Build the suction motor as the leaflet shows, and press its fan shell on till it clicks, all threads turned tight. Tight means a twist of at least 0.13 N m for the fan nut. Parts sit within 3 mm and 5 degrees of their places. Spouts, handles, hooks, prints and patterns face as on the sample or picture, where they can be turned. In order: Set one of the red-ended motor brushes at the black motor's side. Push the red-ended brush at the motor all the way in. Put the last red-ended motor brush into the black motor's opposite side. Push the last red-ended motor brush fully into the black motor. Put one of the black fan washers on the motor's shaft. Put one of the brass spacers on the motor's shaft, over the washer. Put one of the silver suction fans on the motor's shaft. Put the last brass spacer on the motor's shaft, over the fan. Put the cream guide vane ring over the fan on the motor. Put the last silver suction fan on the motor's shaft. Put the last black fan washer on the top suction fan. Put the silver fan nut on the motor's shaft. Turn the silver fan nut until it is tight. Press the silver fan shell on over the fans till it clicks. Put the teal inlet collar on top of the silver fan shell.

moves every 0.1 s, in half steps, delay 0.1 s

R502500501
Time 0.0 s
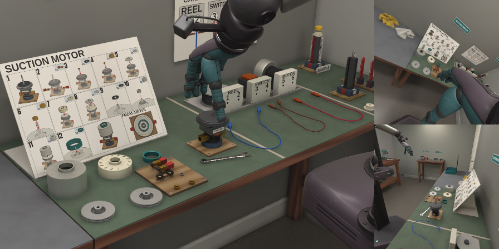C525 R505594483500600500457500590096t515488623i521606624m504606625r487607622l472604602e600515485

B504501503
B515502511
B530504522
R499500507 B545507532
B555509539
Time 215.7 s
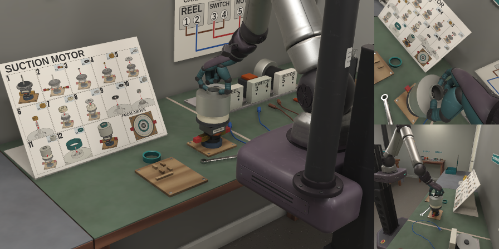C525 R519655642502600499417502555023t518521607i517572608m506545563r490543556l478541551e542537571

R501526498
R501520498
R501516498
R501512498
hold
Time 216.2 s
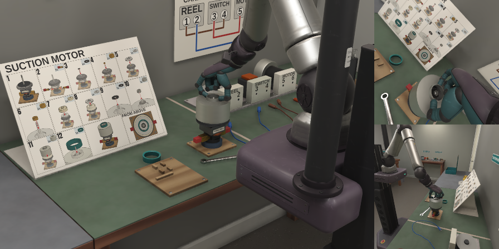C525 R519660642502600499417502555023t518521607i517572608m506545563r490543556l478541551e542540574

R501502498
hold
hold
R501506498
R501510498
R501514498
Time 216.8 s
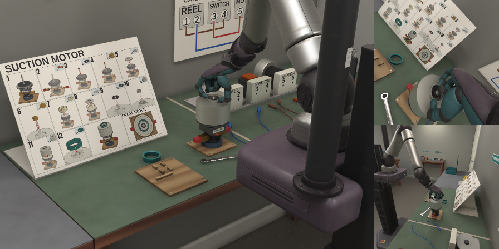C525 R519661642501600499417502555023t518520607i517572608m506545563r490543556l478541551e542540574

R501516498
R501520498
R501524498
R501528498t500513497
R501530498
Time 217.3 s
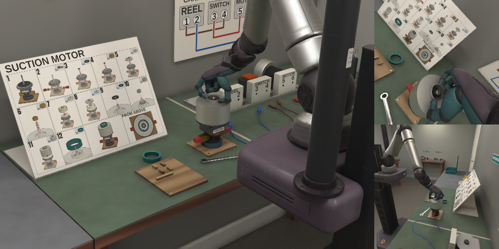C525 R519661642501600500417501556023t518520606i517572606m506545563r490543556l478541551e542541575

hold
hold
R500522497
R501512498
R500504500
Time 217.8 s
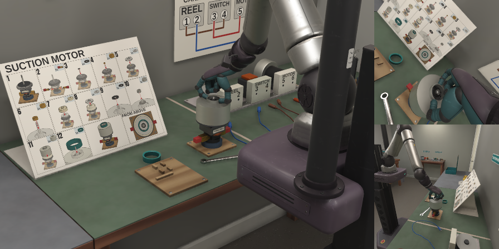C525 R519662642501600500417501556024t518520606i517572606m506545563r490543556l478541551e542541575

R501498498
R501496498
hold
R501498498
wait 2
Rt500507498i501494498
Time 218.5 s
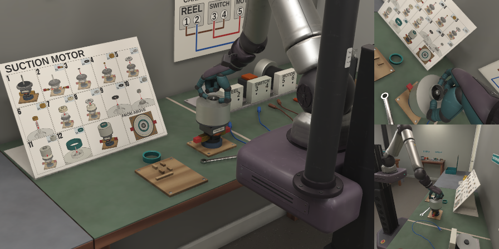C525 R519661642501600499417502555023t518520607i517572607m506545563r490543556l478541551e542541574

Rt500500499i500499500
Rt500498500i500502500
Rt499496500i500504500
Rt499491506i499510506m500499503r500499502l500499501
Rt497491507i498511507m500500506r500500504l500499504
Rt497494504i497512507m500500506r500499504l500499503
Rt496494503i497511505m500500506l501499505
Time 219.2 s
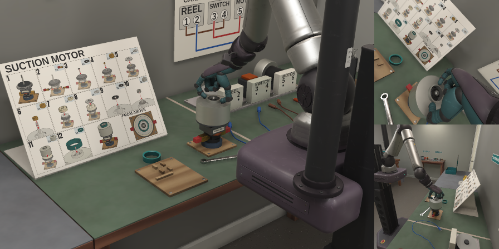C525 R519660642501600499417501556032t516514611i516578612m506544567r490542559l478540554e542540574

Rt496495502i497511504m500499505r500497504l501499504
Ri498512504m500499504r500498504l501499504
Rr500499504l500500502
Ri498513502l500500502
R503508500t497495500i498513502r500500502
R503496500i498514502
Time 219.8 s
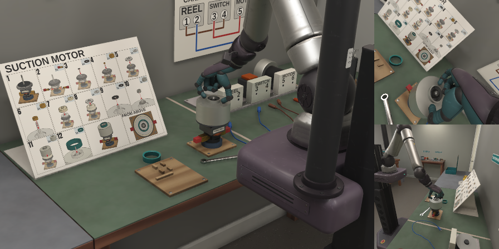C525 R518659642501600500417501556034t515512613i515579614m506543574r490540565l478539559e542540574

R503480500t498495500
R502462501t501500500i499511501
R501458498t503503499i501500499
R501466498i501492498
R502482497i501490498
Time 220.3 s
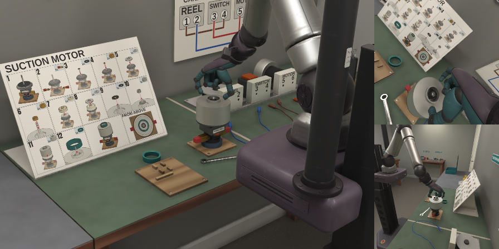C525 R519655642501600499417502555044t514509613i514592615m506543574r490540566l478539560e542538571

hold
hold
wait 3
R500500497
hold
hold
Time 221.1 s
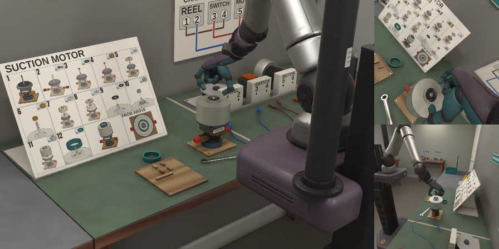C525 R519653642502600499417502556037t515511612i515583613m506543574r490540566l478539560e542537570

Rt500500501i500501501m500500501
Rt501496506i501506507m499501512
Rt502488510i503515511m499511532
Rt501481510i505519509m499540547
Rt498482505i507514504m501559538
Rt501490501i503506500m501544518
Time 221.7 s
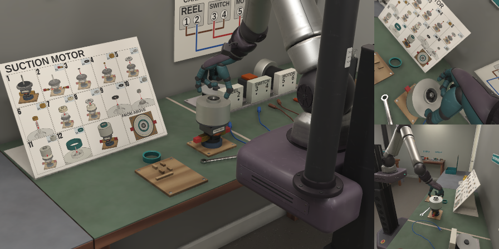C525 R518653642502600499417502556053t517503621i516595623m505547597r490540566l478539560e542537570

Rt499496499i504502500m501527502
Rm501511499
hold
R495492496m500503500
R486480492
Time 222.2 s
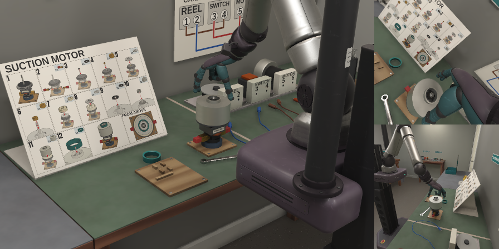C525 R519653642502600499417502556096t515488623i524606624m507606625r490540566l478539560e542537570

R463476479500498500500t500511501i500485501m500488500
R431488461502496501500i500484501
R404504448502494501500t500514501i500487501m500489500
R384514437502494501500t500511500i500496500m500489500
R377518434500494500500t500505500i500495500m500495500e463500476
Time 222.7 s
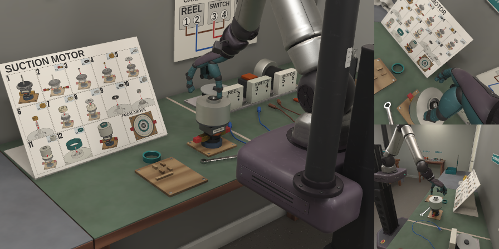C525 R512651638501600499416502555080t515498624i524591625m506595625r490540566l478539560e539535566

R376520431500494500500t500504500i500497500m500495500
R378528432500492500500t500504500i500499500m500499500l501500499
R382542436502492501500t500511500i500497500m500495499r500501498l501500498
R396564444502492501500t500503500i500498500m500498500r500501500l501500500
R419592454500494503500t500498500i500499500
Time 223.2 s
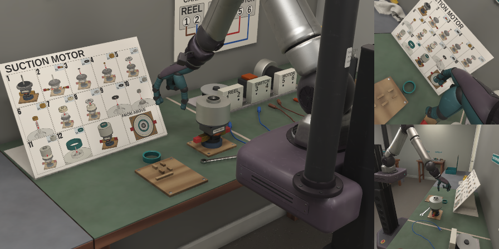C525 R485656625501600500413501550062t515510625i524586626m506587625r490540566l479539559e531536562

R446612468500494503500i500501500r500500501l500500501
R472624483
R491614493502496501500
R500594497
R501564498
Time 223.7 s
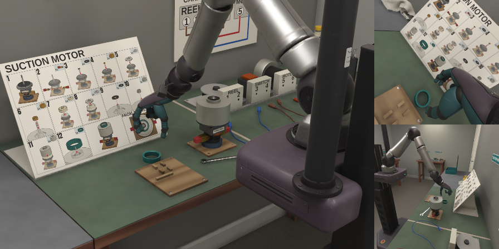C525 R474675618500600500412500547062t515508625i524586626m506586625r490540566l479539560e522549570

R503536500
hold
hold
hold
hold
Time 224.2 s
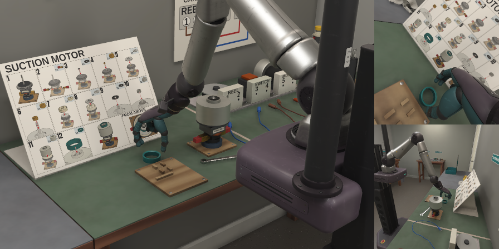C525 R474685618500600500411500546062t515508625i524586626m506586625r490540566l479539560e518555573

R503512500
R503524500497500500500
R503534500
R502534501
R503528500
R503522500
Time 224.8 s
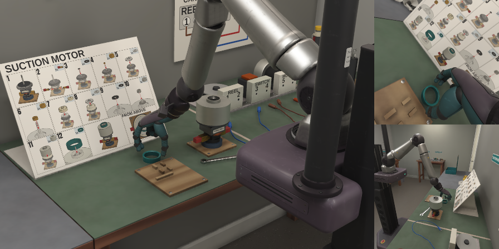C525 R474689619500600499411501546062t515508625i524586626m506586625r490540566l479539560e517559574

R503514500
hold
hold
Rt500505500i500496500m500495500
hold
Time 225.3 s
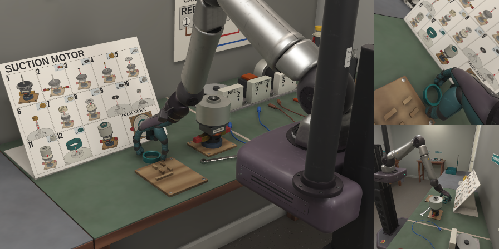C525 R474692619500600499411501546063t515508625i524586626m506586625r490540566l479539560e516561575

Ri500496500m500495500
Rt500505500i500495500m500495500
R501504498502498501500i500495500m500495500
Ri500495500m500495500
Rt500501500i500495500m500495500
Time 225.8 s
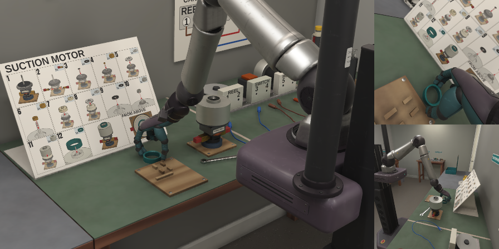C525 R474692619501600499411501546056t515508624i524580626m506579626r490540566l479539560e516561575

Ri500495500m500495500
Rt500501500i500494500m500494500
Ri500494500m500497500
Ri500494500m500500499
Rt501518499i499493498m500493497r500500499l500500499
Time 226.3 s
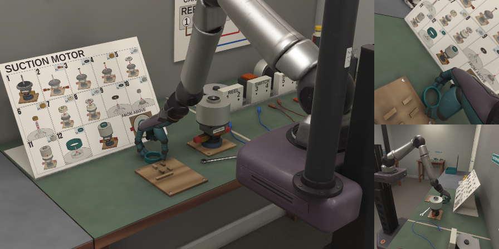C525 R474692619501600499411501545050t515507624i524572626m506572626r490540566l479539560e516561575

Rt502534495i498487496m499485495r500500497l500500497
Rt504547487i498481493m499480492l501500497
Rt504546488i498481494m499482493r500500497
Rt504547487i498479494m500480493r500500497l501501497
Ri497479493m500480492
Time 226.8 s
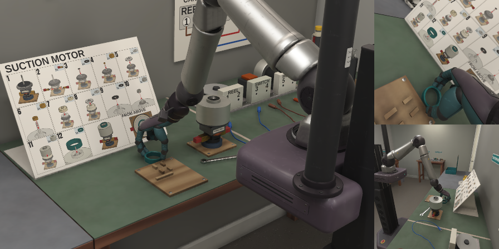C525 R474692619501600500411501545045t515510624i524570625m505570625r490540563l479539557e516561575

Ri497478493m500479492r500500497l500500498
Rt504545487r500500497l500500498
hold
Rr500501497l500501498
R503498500500500500500
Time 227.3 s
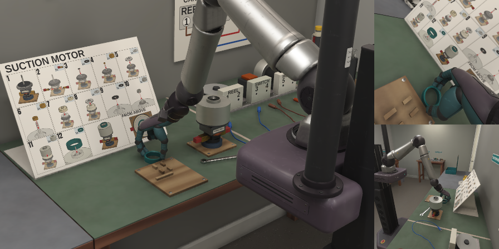C525 R474692619501600500411501545045t515510624i524570625m506570625r490540559l479540553e516561575

hold
R503500500r500501499l500501499
Rt504544485i497477492m499478491
hold
Rt505544486r499501499
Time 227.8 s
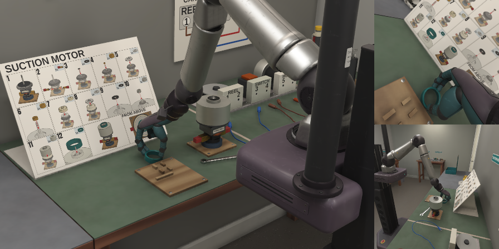C525 R473691619501600500411501545037t514515624i524567625m506567624r490541557l478541552e517560575

Rt505540489i496484495m500484494r499501500
Rt503521497i499500500m501500499r500499504l500499501
Rt502500500i501516501m501516501r500498508l500499505
Rt502493500i501520500m501520500r500499506l501498507
Rt502490500i500519499m501519499r500500503
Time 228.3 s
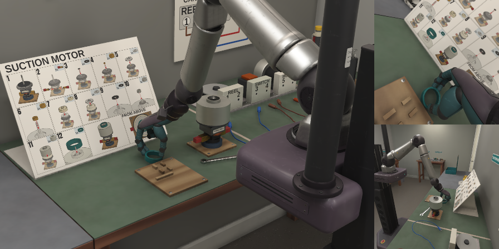C525 R474691619502600499411502546039t513516624i525570626m506571625r490541560l478541553e517560575

Rt502489500i498509499m500509499r500500502l501499504
Rt502490500i499502500m500502500r500500502
Rt502490500r500500502
Ri500499500
Ri500499500m500499500
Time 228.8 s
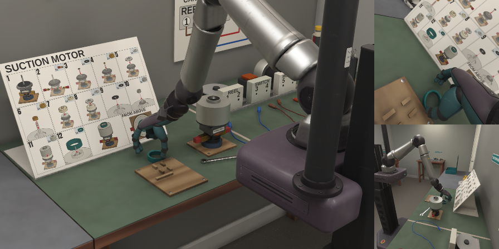C525 R473691619501600500411501545065t515507624i524587625m506587625r490541565l479539560e516560575

hold
hold
Rt501499500
Rt499504500
Rt499505500
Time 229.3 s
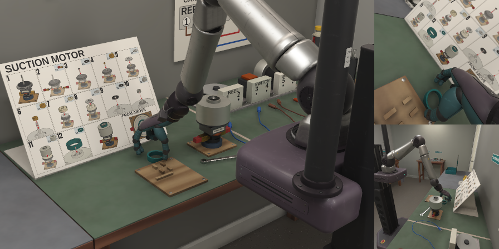C525 R474692619501600500411501545069t516502624i524586625m506586625r490541565l479539560e516561575

hold
R501494498
R503486500
R504480498500492503500
R504480498500480503500
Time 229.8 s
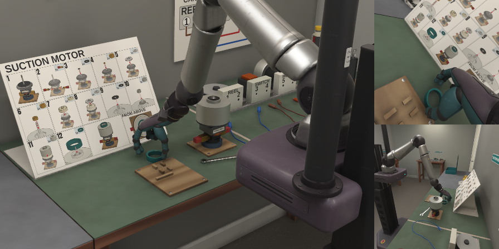C525 R474692619501600500411501545064t515507624i524586625m506586625r490541565l479539560e516560575

R504484498500460503500
R504488498500442500500
R507492498500428500500
R509496495500420500500
R511498493500418500500
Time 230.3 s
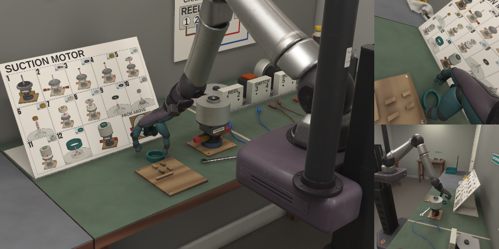C525 R474688619500600500402500520064t515507624i524586625m506586625r490541565l479539560e521560578

R511498493500418500500
R511500496498428499500
R508498496498442499500
R507500498498462499500
hold
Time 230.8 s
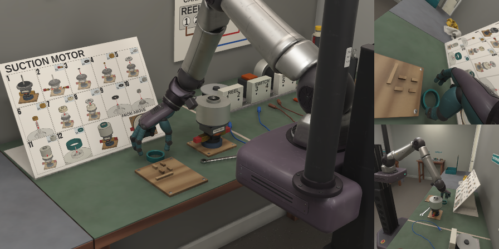C525 R475688618500600500404500472064t515507624i524586625m506586625r490541565l479539560e519566581

hold
R501498498
hold
hold
R503504505
R507510511502498501500
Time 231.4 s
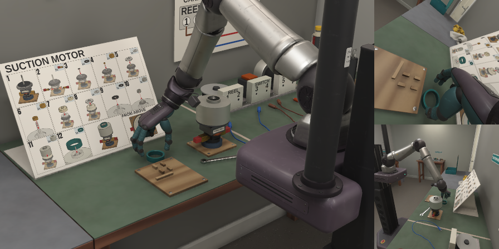C525 R475688617500600500408500460064t515507624i524586625m506586625r490541565l479539560e519567581

R509518515
R509520512
R507520508
R505518504
R502512501
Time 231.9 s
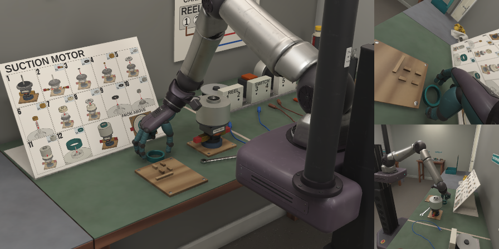C525 R476692620500600500409500460064t515507624i524586625m506586625r490541565l479539560e519571583

hold
hold
Rt500506500i500494500m500495500
hold
Rt500506500i500495500m500495500
